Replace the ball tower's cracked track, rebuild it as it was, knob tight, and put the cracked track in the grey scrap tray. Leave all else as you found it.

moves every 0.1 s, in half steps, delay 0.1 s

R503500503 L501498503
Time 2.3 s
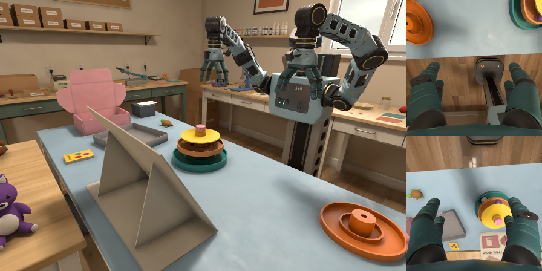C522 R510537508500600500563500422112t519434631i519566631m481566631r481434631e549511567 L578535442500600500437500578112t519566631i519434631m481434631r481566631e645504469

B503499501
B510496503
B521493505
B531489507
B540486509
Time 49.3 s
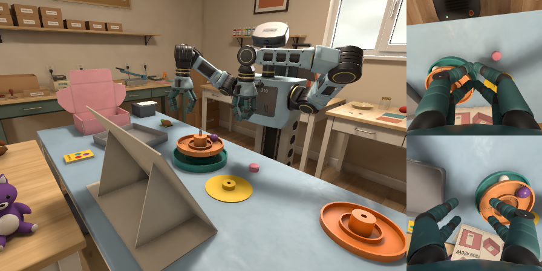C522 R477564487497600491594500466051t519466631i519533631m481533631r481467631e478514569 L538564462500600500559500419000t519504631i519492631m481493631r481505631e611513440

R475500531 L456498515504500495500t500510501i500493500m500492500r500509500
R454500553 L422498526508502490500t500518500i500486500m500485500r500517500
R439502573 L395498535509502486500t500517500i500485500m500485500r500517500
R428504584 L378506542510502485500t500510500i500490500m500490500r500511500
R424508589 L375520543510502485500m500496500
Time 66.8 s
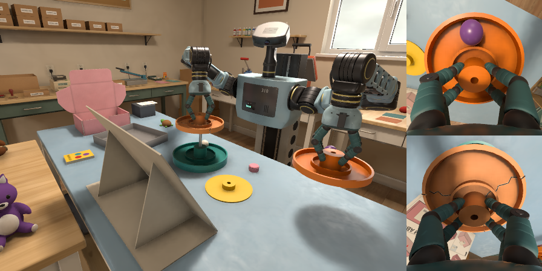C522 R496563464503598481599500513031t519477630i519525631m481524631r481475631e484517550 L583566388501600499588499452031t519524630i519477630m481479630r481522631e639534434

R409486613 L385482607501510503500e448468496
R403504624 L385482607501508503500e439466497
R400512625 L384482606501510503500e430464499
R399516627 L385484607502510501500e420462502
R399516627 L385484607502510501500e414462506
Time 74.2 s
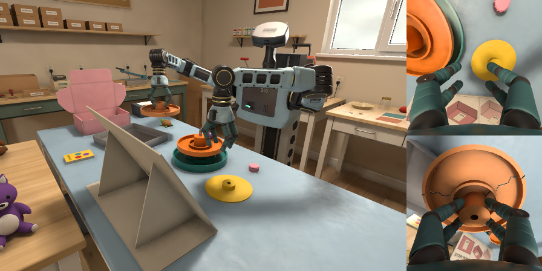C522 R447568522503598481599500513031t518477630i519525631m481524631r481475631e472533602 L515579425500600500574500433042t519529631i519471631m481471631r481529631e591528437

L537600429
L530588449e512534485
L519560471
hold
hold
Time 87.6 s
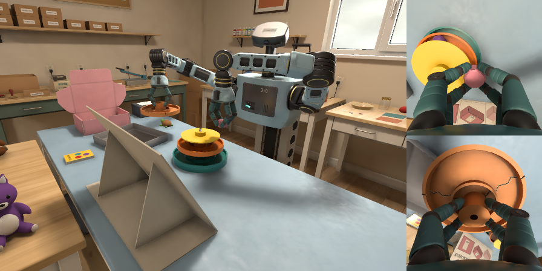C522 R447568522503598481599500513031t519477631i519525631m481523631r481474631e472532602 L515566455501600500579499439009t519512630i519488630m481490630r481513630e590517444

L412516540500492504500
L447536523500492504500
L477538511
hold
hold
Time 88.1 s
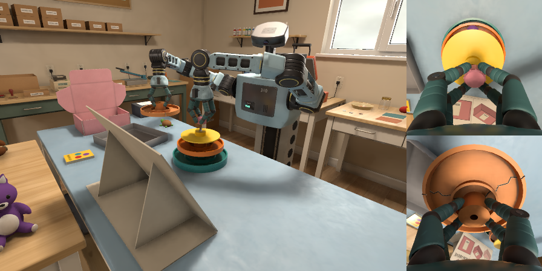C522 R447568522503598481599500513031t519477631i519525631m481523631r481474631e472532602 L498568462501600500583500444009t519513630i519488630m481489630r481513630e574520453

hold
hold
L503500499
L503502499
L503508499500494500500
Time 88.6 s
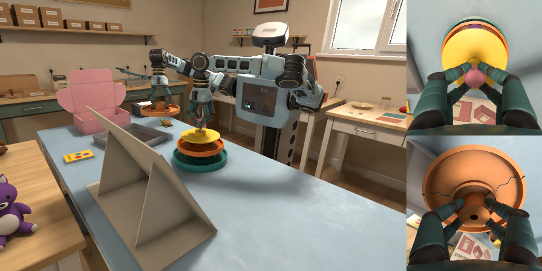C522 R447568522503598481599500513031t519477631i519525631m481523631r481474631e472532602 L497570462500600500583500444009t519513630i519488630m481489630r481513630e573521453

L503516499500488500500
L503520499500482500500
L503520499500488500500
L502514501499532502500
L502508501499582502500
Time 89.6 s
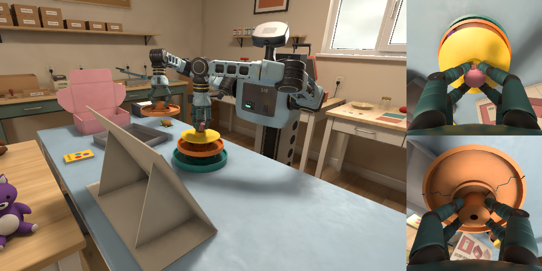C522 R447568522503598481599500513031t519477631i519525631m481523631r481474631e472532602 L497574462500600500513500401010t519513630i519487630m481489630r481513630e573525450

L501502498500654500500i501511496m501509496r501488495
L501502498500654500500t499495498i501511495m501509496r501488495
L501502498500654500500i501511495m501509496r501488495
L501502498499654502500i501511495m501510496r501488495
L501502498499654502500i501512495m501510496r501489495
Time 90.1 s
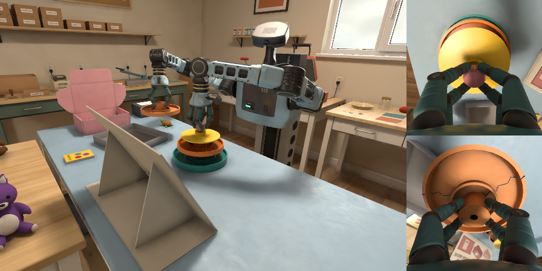C522 R447568522503598481599500513031t519477631i519525631m481523631r481474631e472532602 L497574462500600500429500430010t519513630i519487630m481488630r481512630e572528449

L501502498499654502500i501512496m501510496r501489496
L501502498500654500500i501512496m501510496r501489496e496510500
L501502498500654500500i502512496m502510496r502489496
L500502500500654500500i502512495m502510496r502489495
L500502500499654502500i502512495m502510496r502489495
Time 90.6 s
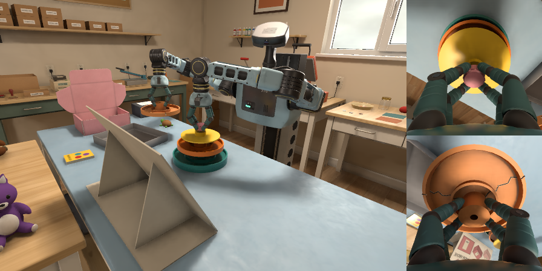C522 R447568522503598481599500513031t519477631i519525631m481523631r481474631e472533602 L497574462501600500403501524010t519513629i519487631m481488630r481512630e572531448

L500500500499654502500i502512495m502511496r502489495
L500500500499654502500i502512496m502511496r502489496
L498500499500656500500i502512496m502511496r502489496
L498500499502656501500i502512496m502511496r502489496
L500500500502654501500i502512495m502510496r502489495
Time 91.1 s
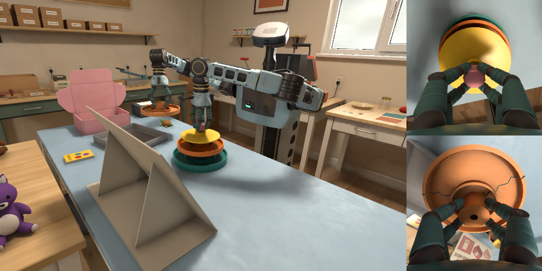C522 R447568522503598481599500513031t519477631i519525631m481523631r481474631e472533602 L497574462501600500470501596009t519513630i519487631m481488630r481513630e571533448

L500500500502654501500i502512495m502511496r502489495
L500500500500654500500i502511495m502510496r502488495
L499500502500654500500i502511495m502510496r502488495
L499498502500654500500i502511495m502509496r502488495
L499498502502654501500i502510495m502509496r502488495
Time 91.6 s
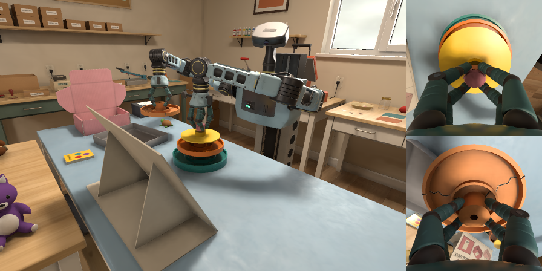C522 R447568522503598481599500513031t519477631i519525631m481523631r481474631e472533602 L497574462501600499566500575009t519514630i519488630m481489630r481513630e570535447

L501498503502648501500i502510496m502509496r502488495
Rt499513496i501476491m501477491r501525491 L502498501502610501500i502510496m502509497r502488495
L502498501i502510496m502509497r502488495
Li502510496m502509497r502488495
Li502510496m502509497r502488495
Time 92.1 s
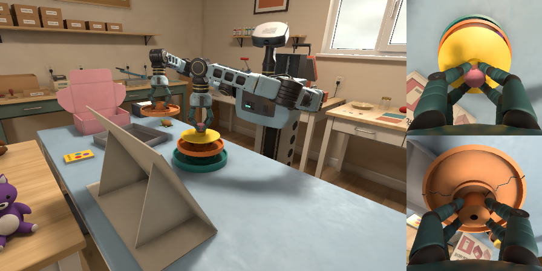C522 R447568522503598481599500513031t518477631i519525631m481523631r481474631e472533602 L497574462500600500600500508010t519514630i519488630m481489630r481513630e570537447

Lt499494498i502510496m502509496r502488495
Li502510496m502509496r502488495
Lt499496499i502508497m502507497r502491496
Lt500499499i501503499m501502499r501497499
L502498501500498500500t500501500i500499500m500499500r500501500
L502498501500496500500t500503500i500497500m500497500r500503500
L502498501500486500500t500505500i500495500m500495500r500505500
L504500501499450502500t499508500i500490500m500488500r500508500
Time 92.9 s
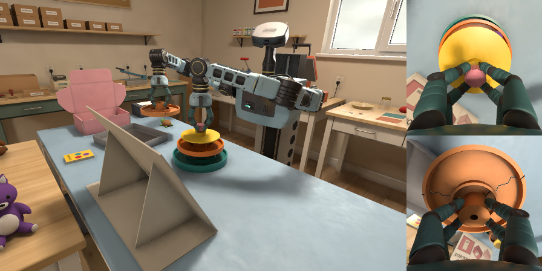C522 R447568522503598481599500513031t518477631i519525631m481523631r481474631e472533602 L497574462501600500600499507015t519517630i519486630m481487630r481516631e570537447

L504500501499410502500t499509501m500489501r500508500
L504500500500376500500t499503501m500493501r500505500e501488503
L504498500500360500500r500502500
L504498500500354500500
L504498501500352500500r500499500
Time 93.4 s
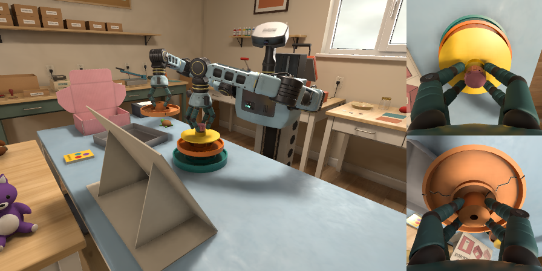C522 R447568522503598481599500513031t518477631i519525631m481523631r481474631e472533602 L497574462501600500575500567030t518523631i519477631m481477631r481524631e570536447

L503498499499350502500
L503498499499350502500
L504498500500350500500
L504498501500350500500
L504500501500350500500
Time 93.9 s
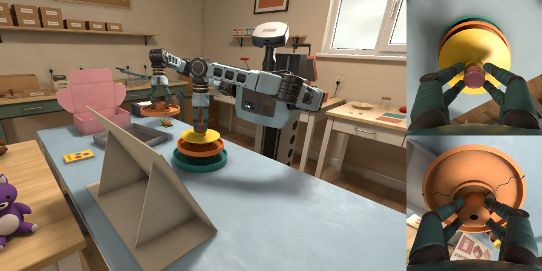C522 R447568522503598481599500513031t518477631i519525631m481523631r481474631e472533602 L497574462500600500484500599030t518523631i519477631m481477631r481523631e571534448

L504500501500350500500
L504500501500350500500
L504498500500350500500
L503498499500350500500e502486505
L503498499500350500500
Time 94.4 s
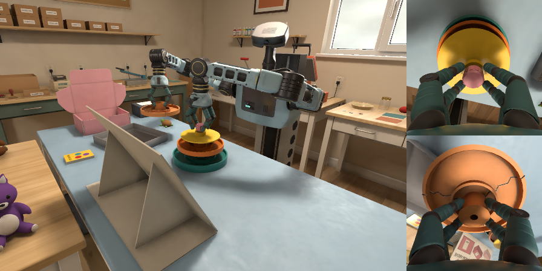C522 R447568522503598481599500513031t518477631i519525631m481523631r481474631e472533602 L497574462500600500408500540030t518523631i519477631m481477631r481523631e571532448

L502498501500350500500
L504498501498350499500
L504500501500350500500
L504500500500350500500
L504498500500350500500
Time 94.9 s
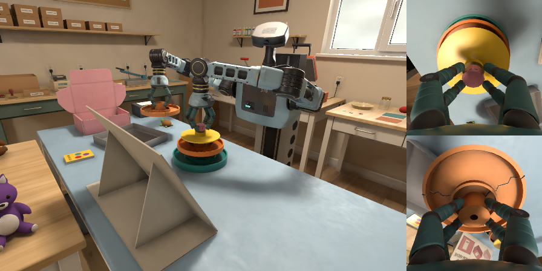C522 R447568522503598481599500513031t518477631i519525631m481523631r481474631e472533602 L497574462500600500417500444030t518523631i519477631m481477631r481523631e572529449

L504498500500352500500
L504498501500352500500e500480511
L502498501500350500500
L502498501500350500500
L503498499500350500500t500495500i500504501m500506500r500496500
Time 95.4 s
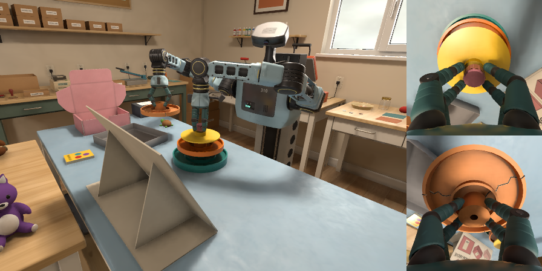C522 R447568522503598481599500513031t518477631i519525631m481523631r481474631e472532602 L497574462500600500502500400030t518523631i519477631m481477631r481523631e573526450

L504500500500350500500
L504500500500358500500t500495500i500504500m500506499r500496500
L504498500500394500500t501500500i500505500m500506500r500496500
L502498501500446500500i500506500m500506500r500496500
L502498501500518500500r500496500
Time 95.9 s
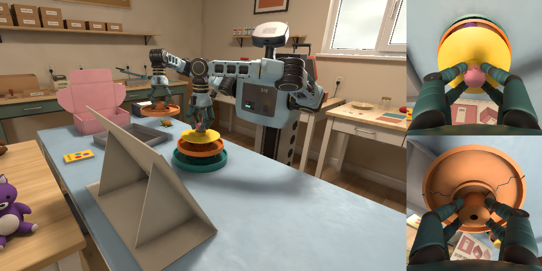C522 R447568522503598481599500513031t518477631i519525631m481523631r481474631e472532602 L497574462500600500579500439021t519519631i519482631m481484631r481518631e573523452

L502500501500580500500i500505500m500505500r500496500
L504500500502622501500i500505500m500506500r500496500
L504500500502644501500i500501500m500506500r500501500
L504500500500650500500t499499500i500503499m500502500r500499500
L504500500499652502500t499495499i500508497m500506497r500493498
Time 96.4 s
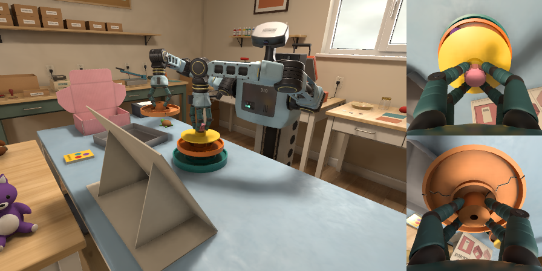C522 R447568522503598481599500513031t518477631i519525631m481523631r481474631e472532602 L497574462500600500533500406019t519520631i519484632m481490632r481516631e573525451

L504500500499654502500t500492498i500514495m500510495r500488496
L505500498500654500500t500491496i500516493m500513493r500486494
L503500497500654500500t500492497i500517493r500490496
L503498497500654500500r500493497
L503498497500654500500i500516494e496510499
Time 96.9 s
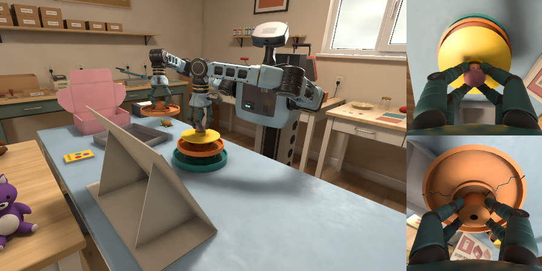C522 R447568522503598481599500513031t518477631i519525631m481523631r481474631e472532602 L497575462500600500429501430015t519517630i519485632m481492630r481510630e572529449

L501498496499652502500
L501498496499652502500
L500498496501652503500
L500498496500654500500
L499498497500654500500
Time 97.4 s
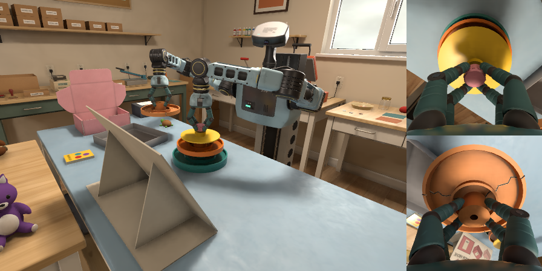C522 R447568522503598481599500513031t518477631i519525631m481523631r481474631e472532602 L497575462501600500401500514015t519516630i519485632m481492630r481510630e572531448

L499498497499654502500
L500498500502654501500
L500498500502654501500
L499498502502654501500
L499498502502654501500
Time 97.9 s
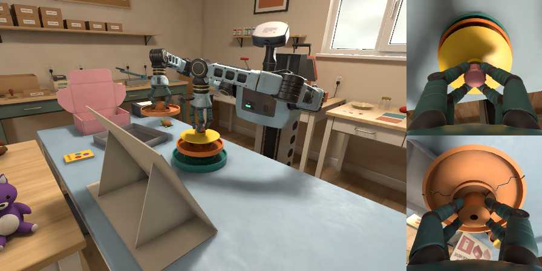C522 R447568522503598481599500513031t518477631i519525631m481523631r481474631e472532602 L498575461501600500461500592015t519516630i519485632m481493630r481510630e571534447

L499498504502654501500
L499498504500654500500i500516493m500510495r500494498
L500498504500654500500
L500498506500654500500
L502498507502654501500
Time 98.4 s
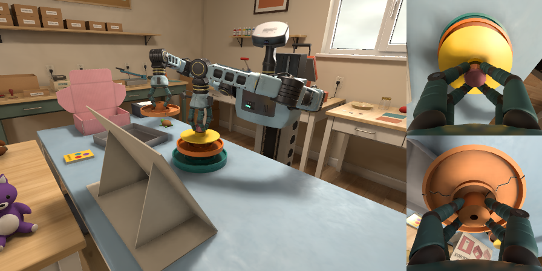C522 R447568522503598481599500513031t518477631i519525631m481523631r481474631e472532602 L497575461500600500558500581015t519517630i519486631m481493630r481511630e571536447

L502498507502654501500
L504498508500646500500
L504498508500608500500
L504498506500564500500
hold
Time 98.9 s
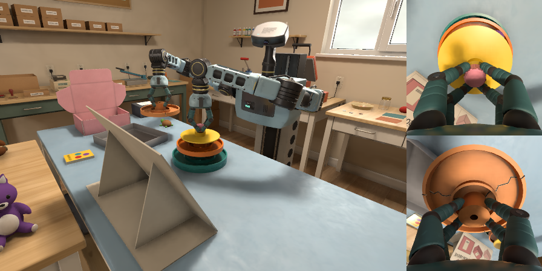C522 R446568522503598481599500513031t518477631i519525631m481523631r481474631e472532603 L497575461500600500600500504015t519517630i519486631m481493630r481511630e570538447

L506498507
L506498507500504500500
hold
hold
L506498507500498500500t500495498i500512495m500507497r500496498
Lt500498499i500504498m500502499r500499499
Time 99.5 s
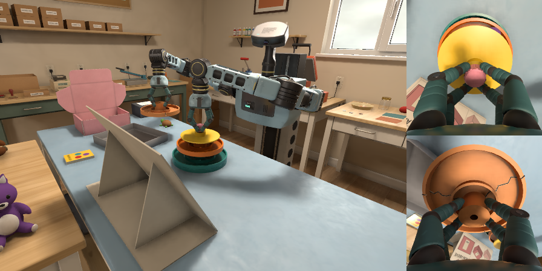C522 R447568522503598481599500513031t518477631i519525631m481523631r481474631e472532603 L497575461500600500600500496015t519517630i519486631m481493630r481511630e570538447

L506498507500494500500t500501500i500499500m500499500r500501500
L506498507500486500500t500503500i500497500m500497500r500503500
L504498506500448500500t500505501i500496500m500496500r500506501
L504498506500406500500t499509500i500492499m500486500r500513501e498490506
L504498506500372500500t499507500i500492499m500484500r500515501
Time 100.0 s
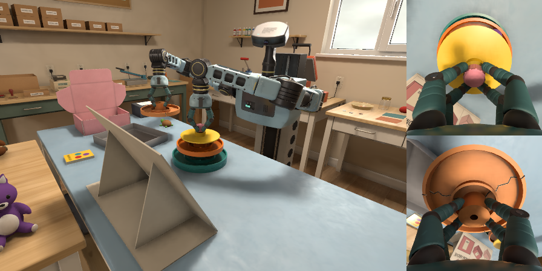C522 R447568522503598481599500513031t518477631i519525631m481523631r481474631e472532602 L497575461500600500599500517026t519522631i519480631m481486631r481515630e570537447

L502498505500356500500t500501500i500496499m500484499r500514501
L502498501500350500500m500495500r500504501
L503498499500348500500i500501500m500501500r500499500
L503498499499348502500r500497500
L504498501499348502500
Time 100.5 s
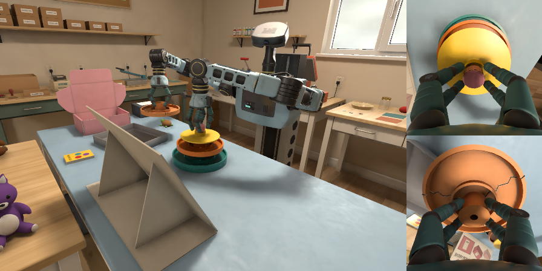C522 R447568522503598481599500513031t518477631i519525631m481523631r481474631e472533602 L497575462501600500550500587031t519523631i519476631m481475631r481525631e570536447

L504500501499348502500
L504500500500348500500
L504498500500348500500
L504498500500348500500e502482505
L502498501500348500500
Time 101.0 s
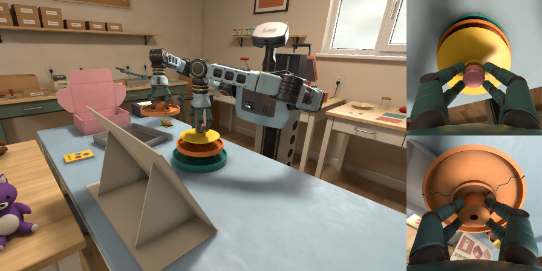C522 R447568522503598481599500513031t518477631i519525631m481523631r481474631e472533602 L497575462501600500444500583030t519523631i519476631m481477631r481523631e571534448

L504498501500348500500
L504498501500348500500
L504500501500348500500
L503500499498346499500
L503498499500346500500
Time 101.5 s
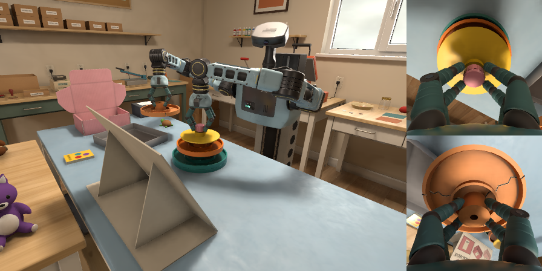C522 R447568522503598481599500513031t518477631i519525631m481523631r481474631e472533602 L497575462500600501400500506030t519523631i519476631m481477631r481523631e572531448

L503498499500348500500
L504498501500348500500
L504498501500348500500
L504500501498348499500
L504500501500348500500
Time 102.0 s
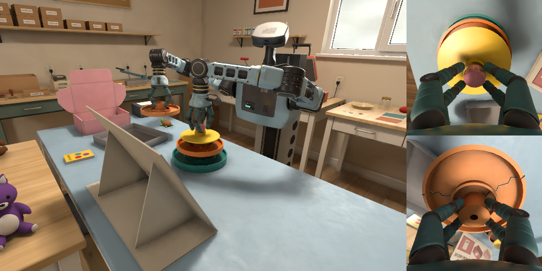C522 R447568522503598481599500513031t518477631i519525631m481523631r481474631e472533602 L497575462500600500443500418030t519523631i519476631m481477631r481523631e572529449

L503500499500348500500
L503498499500348500500
L504498500500348500500t500496500i500504500m500504500r500495500
Rt500514495r500526490 L504498500500346500500
L504498501500354500500t500496500i500504500e501478513
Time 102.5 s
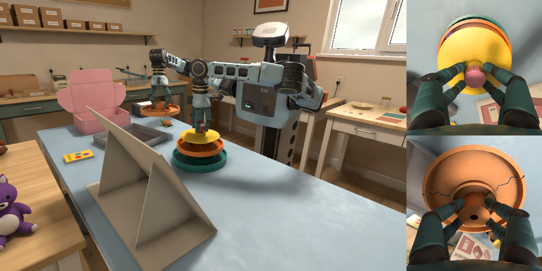C522 R447568522503598481599500513031t518477631i519525631m481523631r481474631e472533602 L497575462500600500540500408027t519521631i519478631m481478631r481521631e573526450

L504498500500392500500t500496500i500504500m500504500r500495500
L503498499500444500500t500496500i500504500r500498500
L504498501500518500500t500496500i500504500m500504500r500501500
L504500501500580500500t500496500i500504500m500504500
L504500501500624500500t500496500i500504500
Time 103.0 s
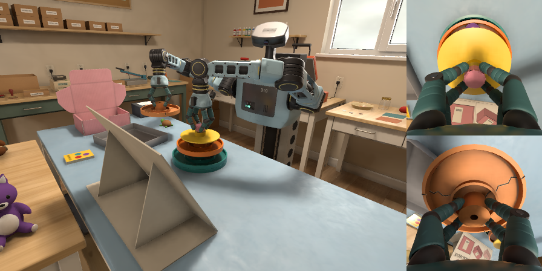C522 R447568522503598481599500513031t519477630i519525631m481523631r481475631e472532602 L497575462500600500577500436015t519515631i519484631m481483631r481519631e573523452

L503500499500644500500t499496500i500504500m500498500
L503500499502650501500t499496500i500499500
L503500499502652501500t499495500
L502500501502652501500t500495500
L500500500499654502500t500495500
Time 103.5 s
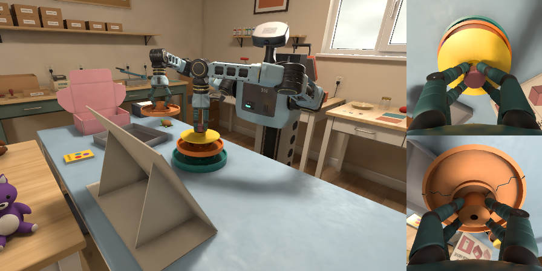C522 R447568522503598481599500513031t519477630i519525631m481523631r481475631e472532602 L497575461500600500483500401009t519510631i519484631m481482631r481520631e573527449

L499500502499654502500t500494500m500499500
L499500502499654502500t499497499i500505499m500504499r500495499
L500500504500654500500t499494497i500511497m500510497r500489497
L500500504500654500500t499492495i500515494m500515495r500485495
L500500506500654500500t499493496i500512495
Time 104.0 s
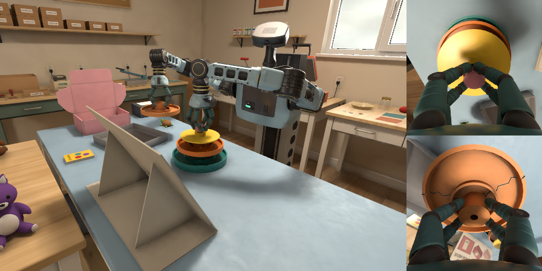C522 R447568522503598481599500513031t519477630i519525631m481523631r481475631e472533602 L497575461500600500407500463000t520505630i519489630m481484630r481516630e572531448

L502500507500654500500
L502498507500654500500i500510496m500512496
L502498507500654500500
L504498506502654501500
L504498506502654501500
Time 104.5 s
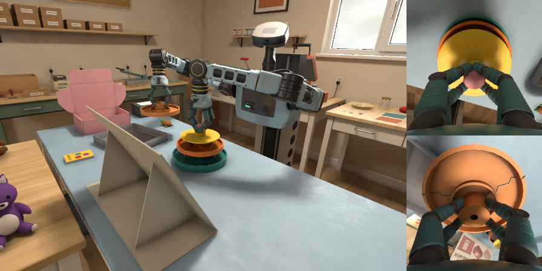C522 R447568522503598481599500513031t519477630i519525631m481523631r481475631e472533602 L497575461501600500415501552000t520504630i519489630m481485630r481515630e571533448

L506498507502654501500e498506499
L507498505501654503500
L507498505499654502500
L507498505499654502500
L507498503500654500500
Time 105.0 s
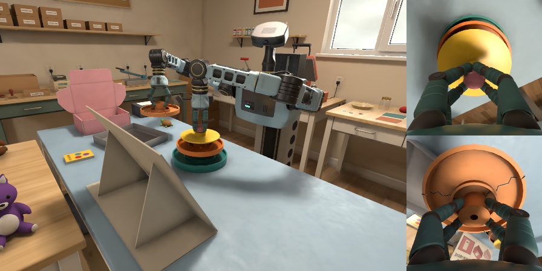C522 R446568522503598481599500513031t519477630i519525631m481523631r481475631e472533603 L496576461500600500500500600000t520504630i519489630m481485630r481515630e571534447

L506498502500654500500
L506500500500654500500
L506500500500654500500
L506500500503654499500
L505498498501646498500
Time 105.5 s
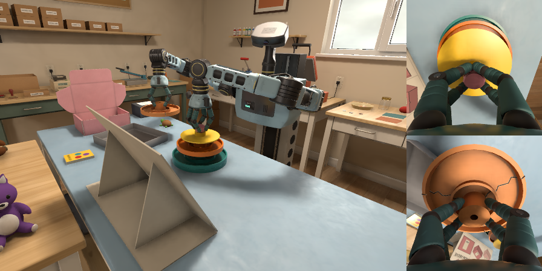C522 R447568522503598481599500513031t519477630i519525631m481523631r481475631e472532602 L497576462500600499586500551000t520504629i519489630m481485630r481515630e571536447

L505498498500608500500
hold
hold
hold
hold
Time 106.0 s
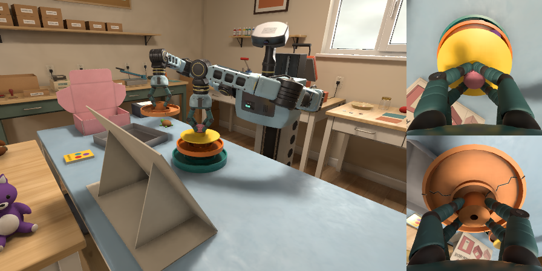C522 R447568522503598481599500513031t519477630i519525631m481523631r481475631e472532602 L497576462500600499600500497000t520504629i519489630m481485630r481515630e570538447

hold
Lr500489496
L503498497501496498500t499500500i500505498m500507498r500493498
L503498497501494498500t499511501i500495500m500499500r500501500
L503498497500484500500t499518501i500488501m500493500r500507500
L503498497500448500500t499518501i500487501m500492500r500507500
L504498500500406500500t499515501r500507501
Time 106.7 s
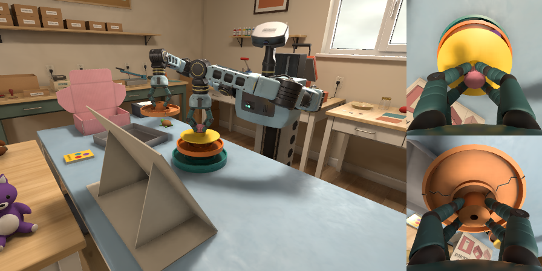C522 R447568522503598481599500513031t519477630i519525631m481523631r481475631e472532602 L497576462500600500600500498010t520512630i519486630m481483631r481517631e570538447

Ri501476491m501478492r501526490 L504500501500372500500t499506501i500496501r500504501
L503500503500356500500t499500500r500501500
L504500501499350502500t500498500
L504498500499346502500e504488501
L504498500499346502500
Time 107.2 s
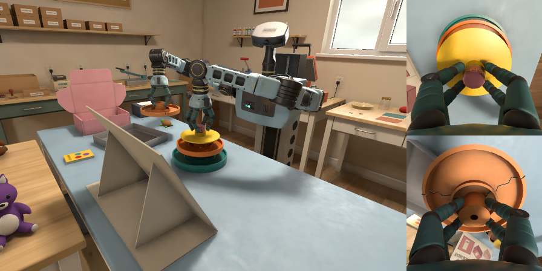C522 R447568522503598481599500513031t519477630i519525631m481523631r481475631e472532602 L497576462501600500573500568031t518524631i519477631m481477631r481523631e570537447

L503498499500346500500
L504498501500346500500
L502498501500346500500
L504498501499346502500
L504498500499346502500
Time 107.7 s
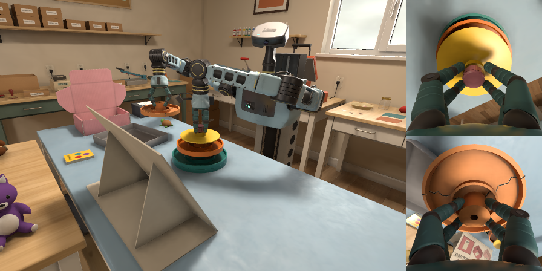C522 R447568522503598481599500513031t519477630i519525631m481523631r481475631e472533602 L497576462501600500479500598031t519523631i519477631m481476631r481523631e571535447

L504500500500346500500
L504500500500346500500
L502500501500346500500e500484506
L502498501500346500500t500495500i500506499m500504500r500496500
L502498501500346500500
